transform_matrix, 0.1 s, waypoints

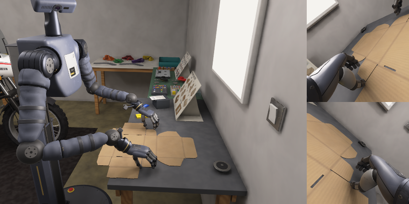R 500 -204 823, 28 2 -96, 96 6 28, 44, tips 15 17 124, 21 76 125, 4 76 126, -12 77 122, -27 79 110. L 506 169 823, 25 -13 -96, -85 45 -28, 44, tips 15 -18 124, 21 -76 125, 4 -76 125, -12 -77 122, -28 -79 109. Base. Camera 541 -1059 1487, -2 93 -37, 100 2 2
right matrix: -0.065 0.959 0.276 0.500 0.998 0.062 0.018 -0.204 0.000 0.276 -0.961 0.823; gripper: 0.044; thumb: 0.015 0.017 0.124; index: 0.021 0.076 0.125; middle: 0.004 0.076 0.126; ring: -0.012 0.077 0.122; little: -0.027 0.079 0.110
left matrix: -0.473 -0.846 0.248 0.506 -0.881 0.455 -0.131 0.169 -0.002 -0.280 -0.960 0.823; gripper: 0.044; thumb: 0.015 -0.018 0.124; index: 0.021 -0.076 0.125; middle: 0.004 -0.076 0.125; ring: -0.012 -0.077 0.122; little: -0.028 -0.079 0.109
base: 0.000 0.000 0.000

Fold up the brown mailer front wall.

right matrix: -0.057 0.960 0.273 0.485 0.998 0.055 0.016 -0.214 0.000 0.274 -0.962 0.818; gripper: 0.051; thumb: 0.014 0.011 0.124; middle: 0.004 0.077 0.125
left matrix: -0.480 -0.843 0.243 0.488 -0.877 0.462 -0.133 0.161 0.000 -0.277 -0.961 0.821; gripper: 0.049; thumb: 0.018 -0.012 0.125; middle: 0.004 -0.077 0.125; little: -0.027 -0.079 0.109
